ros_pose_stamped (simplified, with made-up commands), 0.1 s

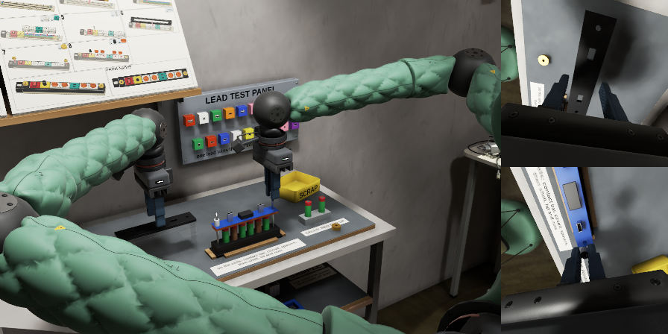R 733 -96 135, 0 0 -100, 98 -18 0, 12. L 834 171 129, 0 0 -100, 98 -19 0, 50. Camera -71 626 656, 72 -58 -39, -64 -77 -3
right_pose: {position: {x: 0.7331, y: -0.0964, z: 0.1354}, orientation: {x: -0.769, y: -0.639, z: 0.000, w: 0.002}}
right_gripper: {position: 0.0124}
left_pose: {position: {x: 0.8339, y: 0.1713, z: 0.1291}, orientation: {x: 0.770, y: 0.638, z: 0.000, w: 0.001}}
left_gripper: {position: 0.0500}

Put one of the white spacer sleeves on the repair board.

right_pose: {position: {x: 0.7328, y: -0.0956, z: 0.1489}, orientation: {x: -0.769, y: -0.639, z: -0.003, w: -0.002}}
right_gripper: {position: 0.0094}
left_pose: {position: {x: 0.8338, y: 0.1713, z: 0.1294}, orientation: {x: 0.770, y: 0.638, z: 0.000, w: 0.001}}
